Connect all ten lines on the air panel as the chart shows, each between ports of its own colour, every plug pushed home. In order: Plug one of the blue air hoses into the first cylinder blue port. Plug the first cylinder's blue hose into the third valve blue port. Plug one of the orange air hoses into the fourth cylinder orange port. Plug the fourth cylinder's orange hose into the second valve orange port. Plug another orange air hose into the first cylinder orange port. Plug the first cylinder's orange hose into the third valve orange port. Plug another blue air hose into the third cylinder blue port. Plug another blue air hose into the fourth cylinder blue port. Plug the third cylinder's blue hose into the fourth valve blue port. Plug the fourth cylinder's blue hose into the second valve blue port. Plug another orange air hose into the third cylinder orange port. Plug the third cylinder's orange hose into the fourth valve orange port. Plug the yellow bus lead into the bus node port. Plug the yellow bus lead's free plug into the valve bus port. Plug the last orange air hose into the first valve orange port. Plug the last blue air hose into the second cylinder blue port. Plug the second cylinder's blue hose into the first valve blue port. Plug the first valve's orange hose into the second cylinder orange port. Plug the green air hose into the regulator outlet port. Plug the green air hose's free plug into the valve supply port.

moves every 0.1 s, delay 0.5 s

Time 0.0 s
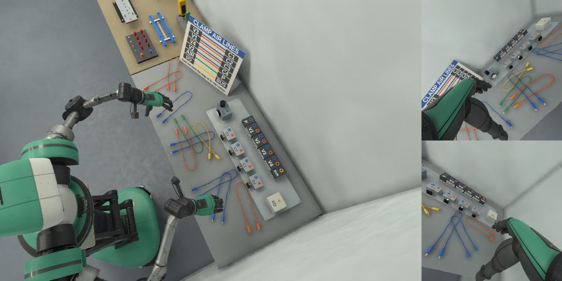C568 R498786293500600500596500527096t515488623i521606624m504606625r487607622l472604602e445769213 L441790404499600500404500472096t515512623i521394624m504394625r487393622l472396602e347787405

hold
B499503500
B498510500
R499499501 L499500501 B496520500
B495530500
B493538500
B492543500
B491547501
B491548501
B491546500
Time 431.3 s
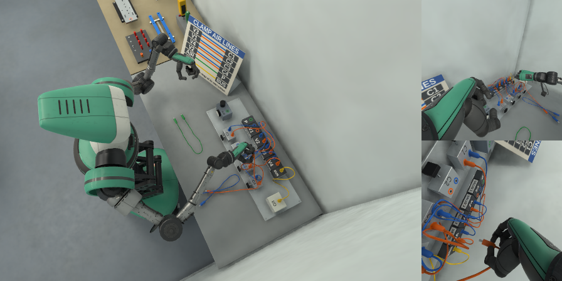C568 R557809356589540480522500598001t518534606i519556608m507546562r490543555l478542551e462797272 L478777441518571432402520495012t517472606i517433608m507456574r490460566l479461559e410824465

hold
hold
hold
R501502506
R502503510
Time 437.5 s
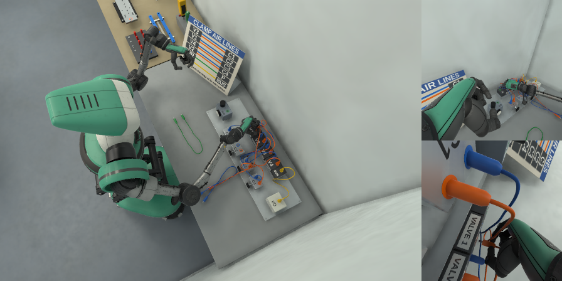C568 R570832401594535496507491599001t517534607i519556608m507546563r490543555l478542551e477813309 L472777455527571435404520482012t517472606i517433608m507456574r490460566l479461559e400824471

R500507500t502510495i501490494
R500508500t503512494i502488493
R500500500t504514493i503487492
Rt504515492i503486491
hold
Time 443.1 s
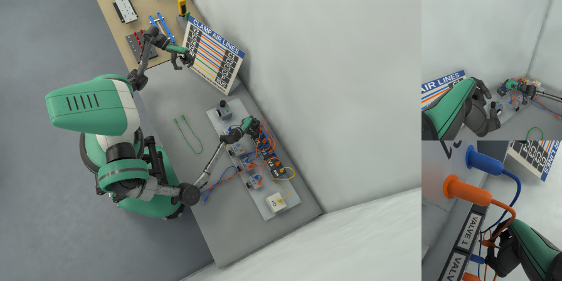C568 R571832401594534496508491599001t517534607i520556609m507546563r490543555l478542551e477813310 L472777455527571435404520482012t517472606i517433608m507456574r490460566l479461559e400824471

R499505500
R499506500
R500507500t502511494i501489493
R501507499t503513493i502487492
R501500499t503515492i501486491
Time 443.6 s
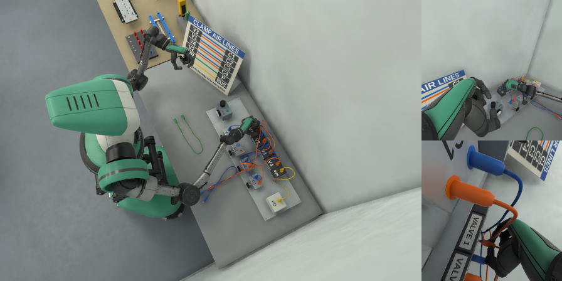C568 R571834401594535496508490599001t517534607i520556609m507546563r490543555l478542551e476814310 L472777455527571435404520482012t517472606i517433608m507456574r490460566l479461559e400824471

Rt504516491i502485490
hold
hold
hold
hold
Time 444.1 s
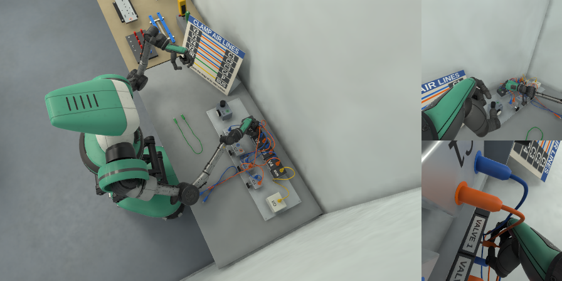C568 R570835401594535497507490599001t515534607i520556609m507546563r490543555l478542551e476815310 L472777455527571435404520482012t517472606i517433608m507456574r490460566l479461559e400824471

Rt503517490i503484489
R500499499t504519489i504483488
R500500499
R500502499t502515492i502486491
R500504499t502510495i502491495m500500499
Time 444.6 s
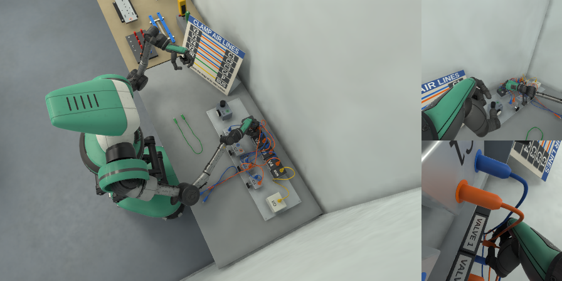C568 R570835401593535496508490599001t516534607i519555608m507546563r490543555l478542551e476814310 L472777455527571435404520482012t517472606i517433608m507456574r490460566l479461559e400824471

R500506499t502511495i502489494
R500508499t502513493i501488492
R500509499t503515492i502486491
R501511498t503516491i501484490m500500501
R501512498t504518490i502483489
R501512498t505519489i504482488
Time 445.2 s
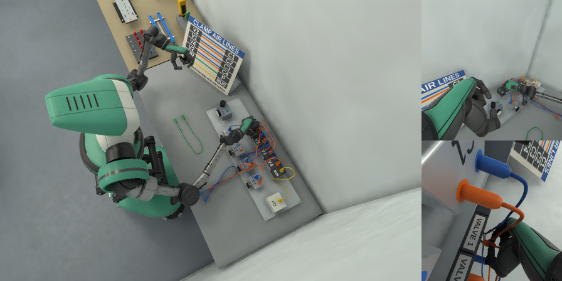C568 R570835401594535497507490599001t517534607i520556609m507546563r490543555l478542551e476815310 L472777455527571435404520482012t517472606i517433608m507456574r490460566l479461559e400824471

R501512498
R501512498
R501514498
R501515498
R502501500500500500500
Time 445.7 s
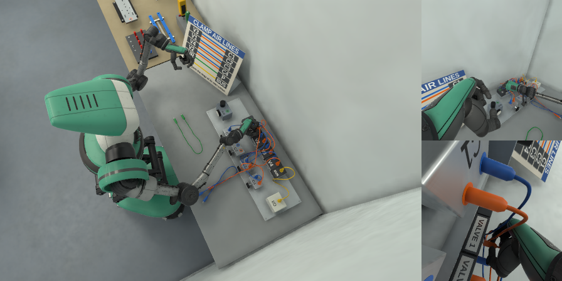C568 R570836401594535497507490599001t515535606i519556609m507546563r490543555l478542551e475816310 L472777455527571435404520482012t517472606i517433608m507456574r490460566l479461559e400824471

R501500500499500501500
hold
hold
hold
hold
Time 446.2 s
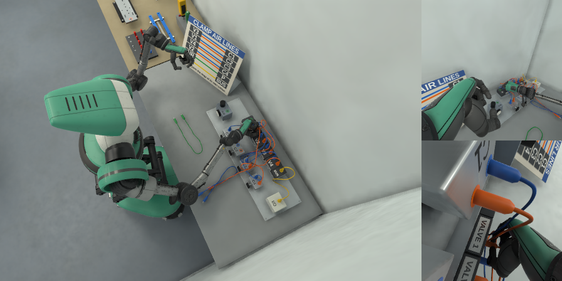C568 R570837401594534497507489599001t513535606i518556609m507546563r490543555l478542551e475816311 L472777455527571435404520482012t517472606i517433608m507456574r490460566l479461559e400824470

R501502499t505518490i504483488r499500500
Rt504512494i502490492m500499503r500499502l501499502
Rt503500498i500502497m499499506r500498506l501499503
Rt503493501i499510499m499499509r501497507l501498505
Rt503491503i499511500m500499504r500499507
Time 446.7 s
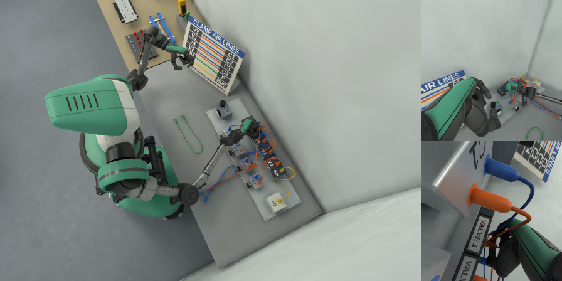C568 R570837401594535497507490599001t514535606i519556609m507546563r490543555l478542551e475816310 L472777455527571435404520482012t517472606i517433608m507456574r490460566l479461559e400824471

Rt502492502i499509501m500500502
Rt500498499i499503500m500500502r500500502l500500502
Rm500500504r500500502
R499499500i500499500l500500502
R499497500l500500502
R498494499
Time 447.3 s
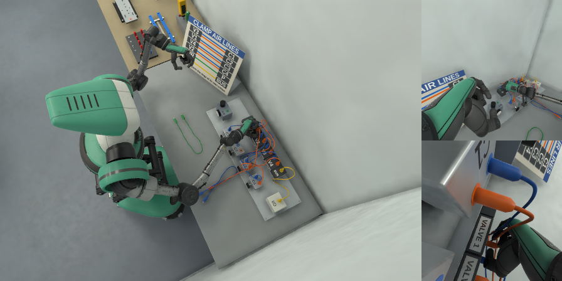C568 R570838401594535497507490599012t517528608i518566608m506544571r490540564l479540556e475816310 L472777455527571435404520482012t517472606i517433608m507456574r490460566l479461559e400824471

R495488499
R491483500l500499501
R484478501
R478474499500499502500
R472468495500497505500
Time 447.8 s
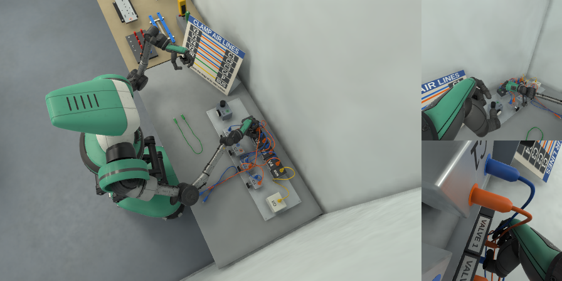C568 R570837401594535497507490599013t517527606i517567608m506544574r490540566l479540559e475816310 L472777455527571435404520482012t517472606i517433608m507456574r490460566l479461559e400824471

R468465488499494509500
R465466480498490515500
R464468473498487520500
R466474471498487521500
R471481473498488518500
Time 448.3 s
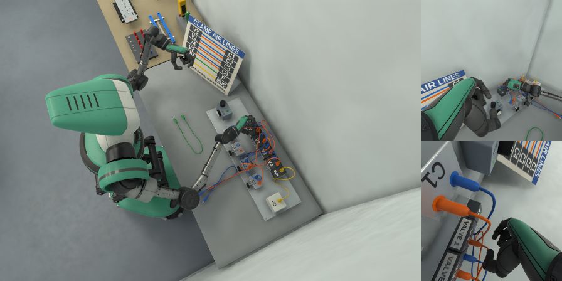C568 R562826400593537498506490599013t517527606i517567608m506544574r490540566l478539560e476813305 L472777455527571434404520482012t517472606i517433608m507456574r490460566l479461559e400824471

R479488481498491514500
R487493488499495509500
R495496495499498505500
hold
R500499500
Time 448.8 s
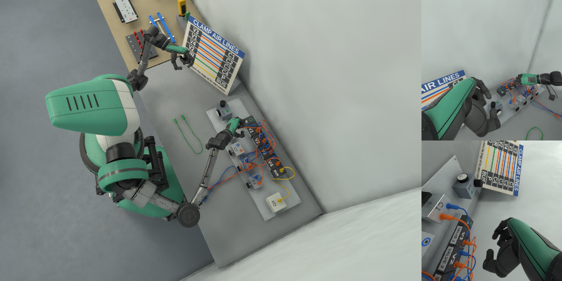C568 R544811389578561513490492599013t517527606i517567608m506544574r490540566l478539560e479797285 L472777455527571434404520482012t517472606i517433608m507456574r490460566l479461559e400824471

hold
B500499501
B501490507
B503476517
B505462527
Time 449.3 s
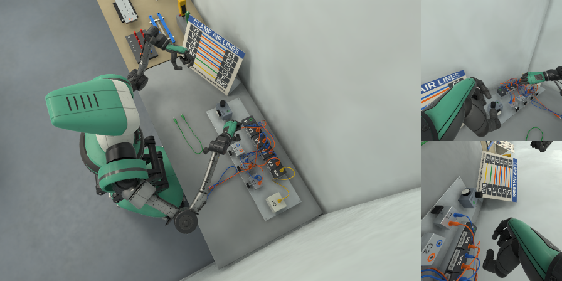C568 R539809385570569517484493598013t517527606i517567608m506544574r490540566l478539560e478791279 L472777455527571434404520482012t517472606i517433608m507456574r490460566l479461559e400824471

B506452534
B506447537
B506448537
B506454533
B504465525
B502481514
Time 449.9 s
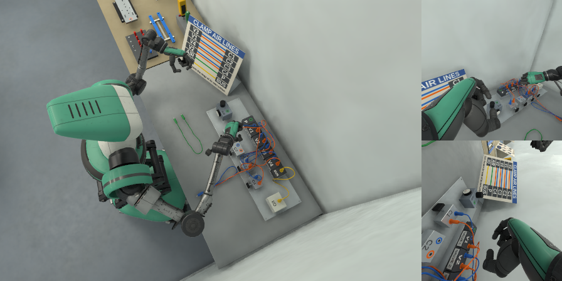C568 R541809384569569520478493597013t517527606i517567608m506544574r490540566l478539560e485791275 L471777450530570436405520477012t517472606i517433608m507456574r490460566l479461559e399824463

hold
R497499504
hold
hold
hold
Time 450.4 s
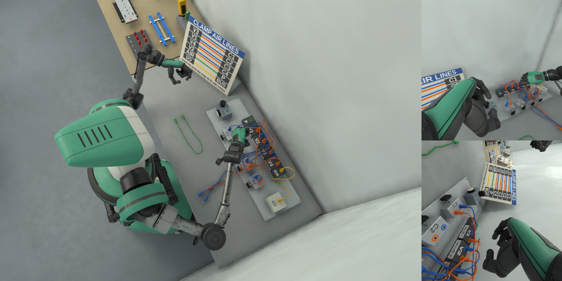C568 R549809378566569528468492594013t517527606i517567608m506544574r490540566l478539560e505791264 L471777435537571440408520466012t517472606i517433608m507456574r490460566l479461559e397824441

hold
hold
hold
hold
hold
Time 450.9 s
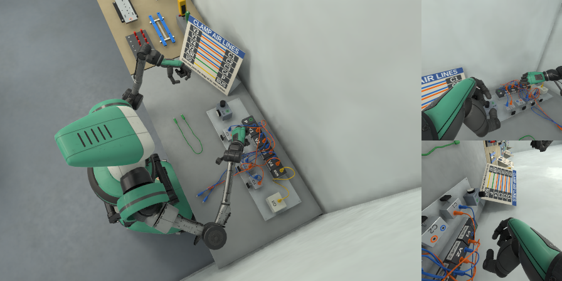C568 R548809379566569528467493594013t517527606i517567608m506544574r490540566l478539560e506791264 L471777436538571440408520466012t517472606i517433608m507456574r490460566l479461559e397824439

R497501495499498502500
R492502490498496505500
R486503481495493509500
R479505473493490514500
R474510466490487518500
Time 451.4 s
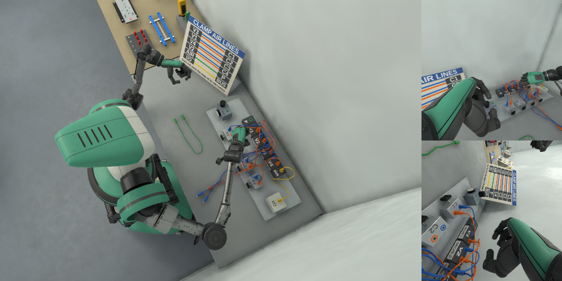C568 R548809379566569528467493594013t517527606i517567608m506544574r490540566l478539560e506791264 L471777436538571440408520466012t517472606i517433608m507456574r490460566l479461559e397824439

R471516463488484520500
R470522463486483521500
R470527464485483521500
R470527464483483519500
R469526462482483518500
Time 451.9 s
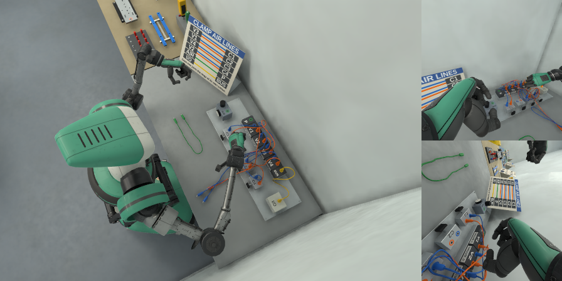C568 R541812370551581529458494590013t517527606i517567608m506544574r490540566l478539560e504789258 L471777436538571440408520466012t517472606i517433608m507456574r490460566l479461559e397824439

R467521461481483518500
R466517461480483517500e501499502
R466513461479483515500
R466513462478483514500
R468519465478484513500
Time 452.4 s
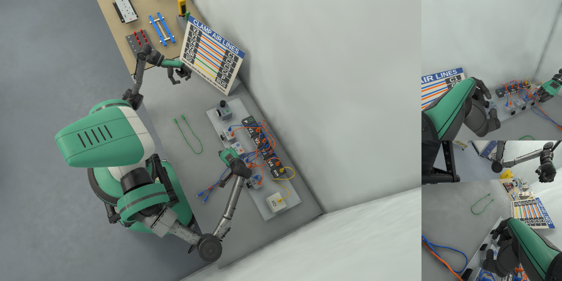C568 R524824351513598516434497575013t517527606i517567608m506544574r490540566l478539560e502789253 L471777436538571440408520466012t517472606i517433608m507456574r490460566l479461559e397824439

R471526469479484511500
R477533476482487508500
R483536483485490506500
R490533490491494504500
R495527495495497502500
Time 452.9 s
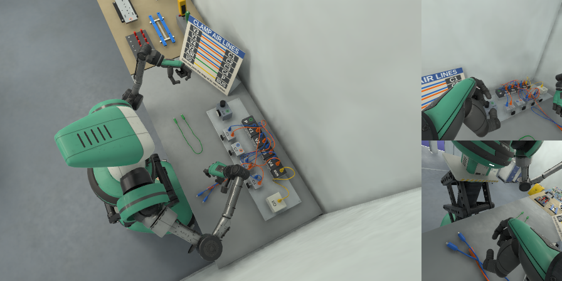C568 R505833329486597480415499553013t517527606i517567608m506544574r490540566l478539560e502789253 L471777436538571440408520466012t517472606i517433608m507456574r490460566l479461559e397824439

R498519498e501504504
R499511500
hold
R500501500
hold
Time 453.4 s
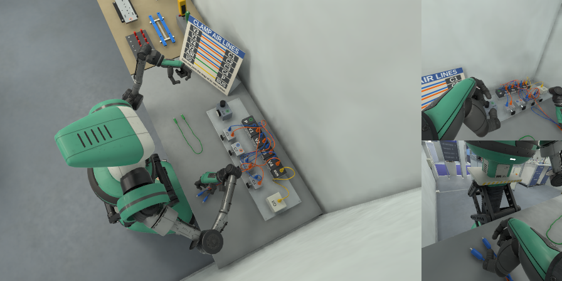C568 R496849319481587455407500537013t517527606i517567608m506544574r490540566l478539560e502796258 L471777436538571440408520466012t517472606i517433608m507456574r490460566l479461559e397824439

R500500500
hold
R498501500
R496501500500501500500
R494501499500502500500
R494501499500502500500
R495501499500502500500
R495501500500503500500
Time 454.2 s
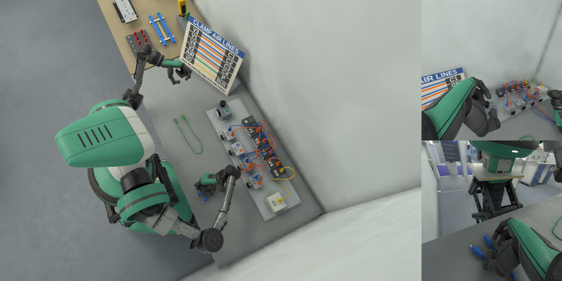C568 R495854319481586453407500537013t517527606i517567608m506544574r490540566l478539560e502798259 L471777436538571440408520466012t517472606i517433608m507456574r490460566l479461559e397824439

R495501500
R495502499501502500500
R497503499
R499505500
R500506500
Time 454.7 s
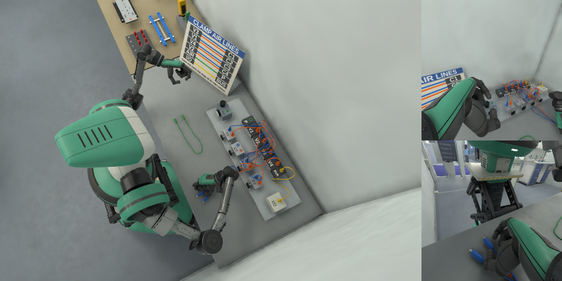C568 R493854318480586454408500540013t517527606i517567608m506544574r490540566l478539560e501798258 L471777436538571440408520466012t517472606i517433608m507456574r490460566l479461559e397824439

R500506500
R499505500
R499505500
R500505500
R500506500
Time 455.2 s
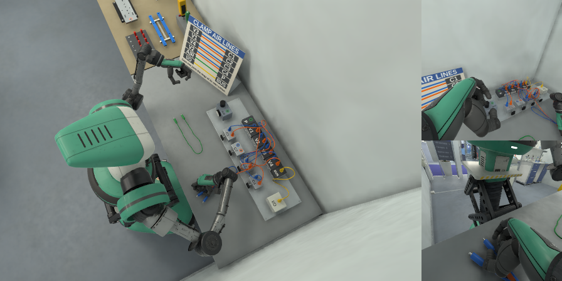C568 R491856318479587455409500542013t517527606i517567608m506544574r490540566l478539560e500798256 L471777436538571440408520466012t517472606i517433608m507456574r490460566l479461559e397824439

R500506500
R500500500t499501501
R500499499
hold
hold
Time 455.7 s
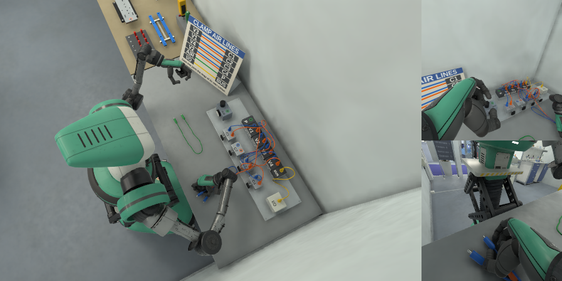C568 R491859318479587455409500542013t518527606i517567608m506544574r490540566l478539560e500799257 L471777436538571440408520466012t517472606i517433608m507456574r490460566l479461559e397824439

hold
Rt499500500
hold
Rt499502500i500498500
Rt500505500i501495500
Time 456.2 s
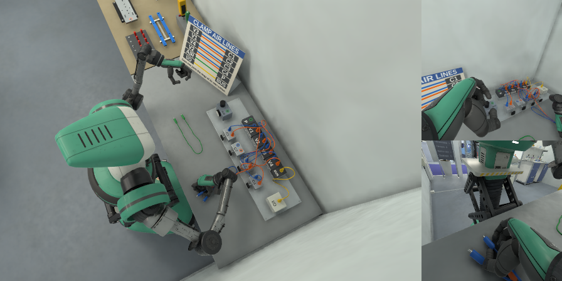C568 R491859318479587455409500542013t518528607i517567608m506544574r490540566l478539560e500799257 L471777436538571440408520466012t517472606i517433608m507456574r490460566l479461559e397825439

hold
Ri501495500
Ri500495500
Rt499502499i500495500
Rt499500499i500498499
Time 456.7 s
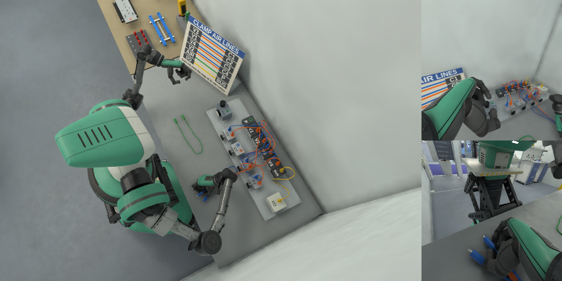C568 R491859318479587455409500542012t518528607i517566608m506544574r490540566l478539560e500799257 L471777436538571440408520466012t517472606i517433608m507456574r490460566l479461559e397824439

Rt501509495i502491495m500500498r500500498l501501498
Rt501516492i503486491m500500497r500500497
R500501500t502517491i503485491m500500497r500500497l501500497
Rt502516492i503485491m500500497r500500497l500500497
Rm500500497r500500497
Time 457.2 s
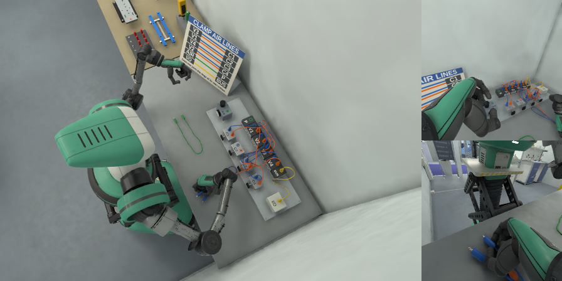C568 R491859318479587455409500542005t518531607i518559608m506544574r490540566l478539560e500799257 L471777436538571440408520466012t517472606i517433608m507456574r490460566l479461559e397824439

Ri503484491m500500497r500500497l500500498
Rt501516492m500500497r500500497l501501498
R499501500
Ri503483489m500500497r500501497l500501498
hold
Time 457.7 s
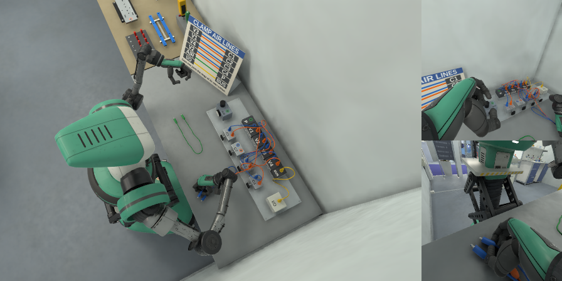C568 R491859318479587455409500542000t518535605i519557607m506544570r490540562l479539556e500799257 L471777436538571440408520466012t517472606i517433608m507456574r490460566l479461559e397824439

Rm500500497l500500498
Rr499501498l500501498
hold
Rm500501499r499501499
hold
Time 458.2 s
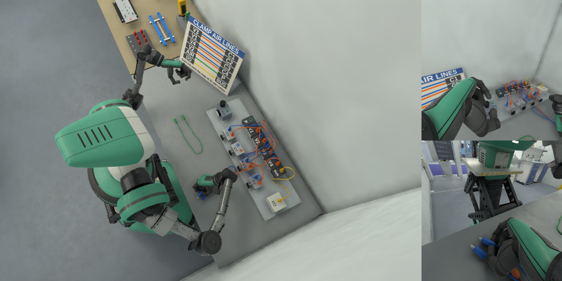C568 R491859319479587455409500542000t518535605i519557608m506544566r491541558l479541553e500799257 L471777436538571440408520466012t517472606i517433608m507456574r490460566l479461559e397824439

hold
hold
R500497500
R500494500
R501487501501501499500
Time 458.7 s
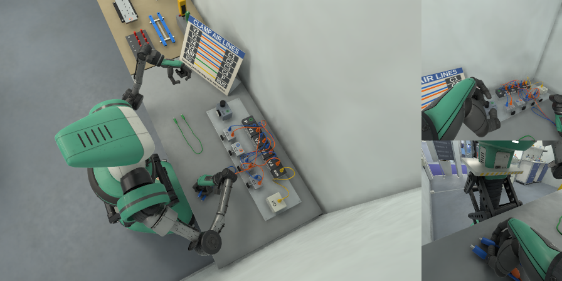C568 R491859319479587455409500542000t518535605i519557608m506545563r490542556l478542551e500799257 L471777436538571440408520466012t517472606i517433608m507456574r490460566l479461559e397824439

R502479504503502498500
R505469511507504496500
R508463517511507494500
R512459526515510491500
R515459533519513488500
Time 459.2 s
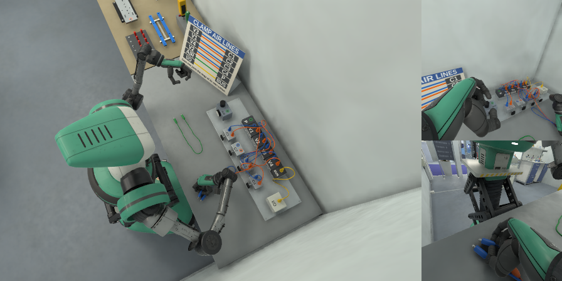C568 R491858319479587455409500543000t517536605i519557608m506545563r490542556l478542551e500799257 L471777436538571440408520466012t517472606i517433608m507456574r490460566l479461559e397824439

R517466540521514486500t503515492i502484490r500501499
R519475544521514485500e501491497
R520486549520514484500t504516491i503483489r500501500
R522493553519514482500
R521494554519514481500
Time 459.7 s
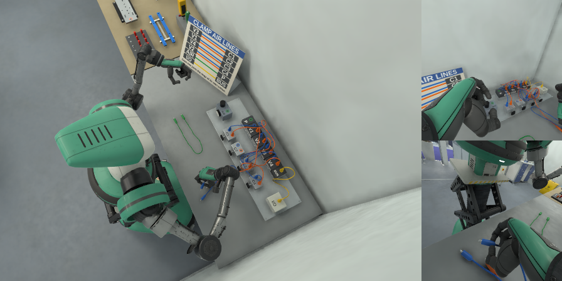C568 R495840328486596475415501553000t516536605i519557608m506545563r490542556l478542551e500793253 L471777436538571440408520466012t517472606i517433608m507456574r490460566l479461559e397824439

R521490553518514480500
R519483551517515479500
R518476550516515478500
R518471547515514476500
R519472542514514476500
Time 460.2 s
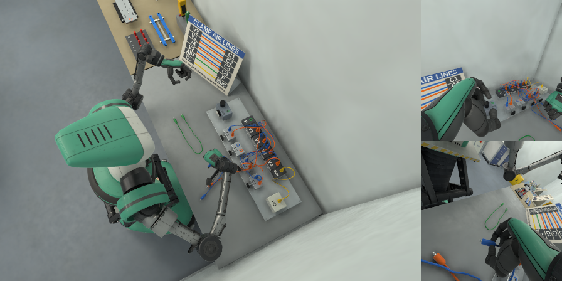C568 R507831354513599510432502573000t516536605i518557608m506545563r490543556l478542551e501791253 L471777436538571440408520466012t517472606i517433608m507456574r490460566l479461559e397824439

R522482530512514475500
R525496516511514475500
R527513500510514476500
R528527488508513477500
R526536485505510481500
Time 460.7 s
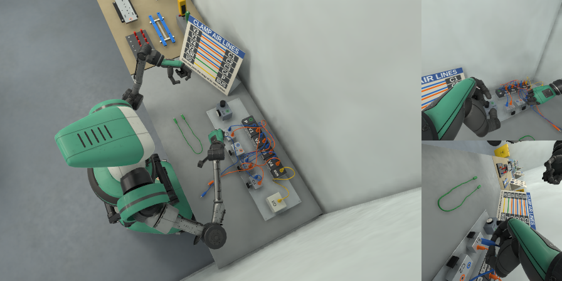C568 R519819381553581527453501588000t517536605i518557608m506545563r490543556l478542551e506793264 L471777436538571440408520466012t517472606i517433608m507456574r490460566l479461559e397824439

R522537489503507486500
R517532495502504492500
R512525499
R508516500t502514493i503484490e499503501
R505510500t501510496i502488494m500500499r500501499
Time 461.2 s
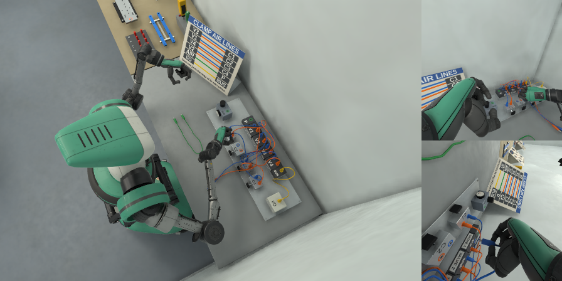C568 R534821383585548521476500597000t517536605i518557608m506545563r490543556l478542551e503802268 L471777436538571440408520466012t517472606i517433608m507456574r490460566l479461559e397824439

Rt501507497i502491495
hold
hold
hold
hold
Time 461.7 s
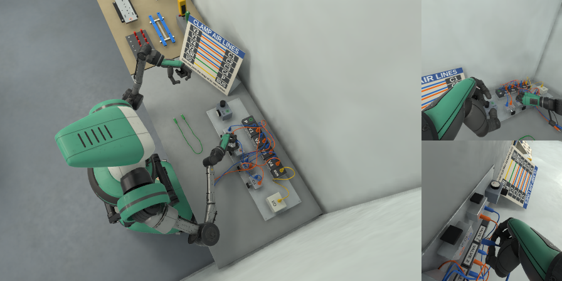C568 R541834382590539518481500598000t516536605i519557608m506545563r490543556l478542551e498810266 L471777436538571440408520466012t517472606i517433608m507456574r490460566l479461559e397824439

hold
hold
R501500500501500501500
R502501501503500503500
R503502501506500505500
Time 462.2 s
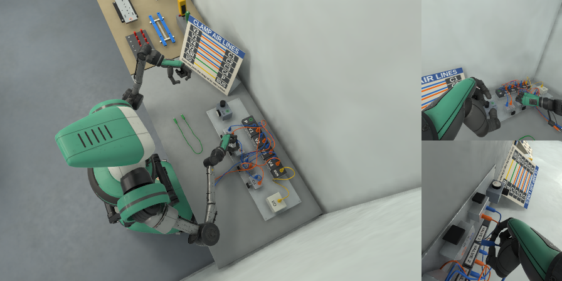C568 R541835381590539518481500598001t516535605i520557608m506545562r490544555l478542550e498810266 L471777436538571440408520466012t517472606i517433608m507456574r490460566l479461559e397824439

R503502501507499506500
R503503501507499506500
R503502501507500505500
R503503501507500505500
R503503501507499506500
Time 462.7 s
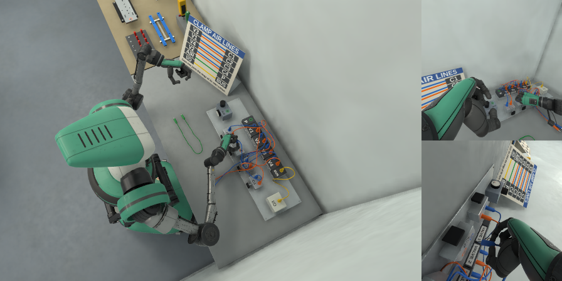C568 R542835382589541519481497598001t516535605i520557608m506545562r490544555l478542550e498810266 L471777436538571440408520466012t517472606i517433608m507456574r490460566l479461559e397825439

R503503501506499505500
R502503501504500503500
R501503501502500502500
R500503500
R499503500
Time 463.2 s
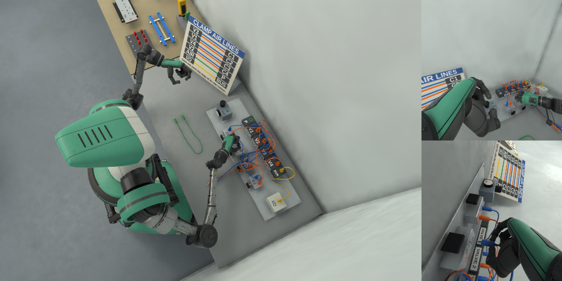C568 R543837383584547525481482597001t516535605i520557608m506545562r490544555l478542550e496812264 L471777436538571440408520466012t517472606i517433608m507456574r490460566l479461559e397825439

R500504500
R500504500
R500505500
R500504500
R500505500
